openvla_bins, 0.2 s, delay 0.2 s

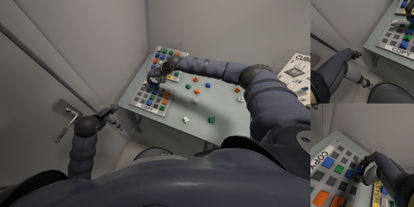R -7 -125 717, 0 48 88, -91 -36 20, 23, tips 15 28 124, 24 66 125, 6 65 125, -10 42 57, -22 42 51. L -204 86 592, 33 45 83, 52 65 -55, 96, tips 15 12 123, 21 -106 124, 4 -106 125, -13 -107 122, -28 -104 102. Base. Camera 653, 0 -48 -88

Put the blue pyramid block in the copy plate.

109 128 134 127 127 125 22 128 128 128 128 128 128 128 128 128 128 128 128 128 128 128 128 128 128 128 128 128 255 128 128 128 128 128 128 128 128 128 128 128 128 128 128 128 128 128 128
